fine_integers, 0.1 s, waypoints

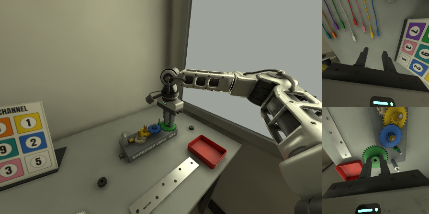R 463 -246 122, 0 0 -100, 98 20 0, 23. L 382 366 182, 0 1 -100, 98 -21 0, 40. Base. Camera 122 -40 414, 79 -39 -47, -44 -90 0
46346,-24601,12243,19811,24298,-2,2286,38225,36608,18249,-24348,-19732,-39,4035,0,0,0

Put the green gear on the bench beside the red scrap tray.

41856,-25351,6418,19844,24330,-30,1330,38286,36614,18183,-24310,-19717,-38,4035,-24,2,2
